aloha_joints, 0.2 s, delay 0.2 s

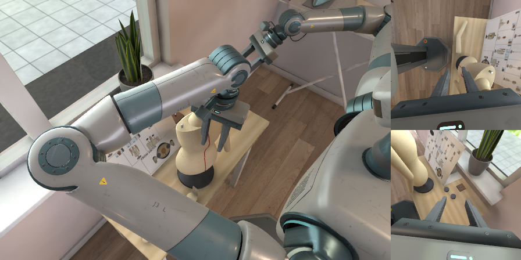R joints 122 83 -124 126 -79 45 -14, 527 -328 273, 41 53 -74, 79 -62 0, 59. L joints 103 18 -76 128 -68 99 -144, 379 36 349, 0 6 -100, 97 22 1, 38. Torso joints 685. Base. Camera 195 383 948, 34 -48 -81, -79 -62 4
[1.799, 0.313, -1.330, 2.232, -1.182, 1.734, -2.520, 0.30, 2.136, 1.455, -2.158, 2.204, -1.372, 0.794, -0.249, 0.46, 0.685, 0.000, 0.000, 0.000]

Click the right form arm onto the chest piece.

[1.668, 0.554, -1.382, 2.428, -1.301, 1.730, -2.615, 0.38, 2.136, 1.457, -2.158, 2.203, -1.371, 0.795, -0.251, 0.46, 0.684, 0.000, 0.000, 0.000]
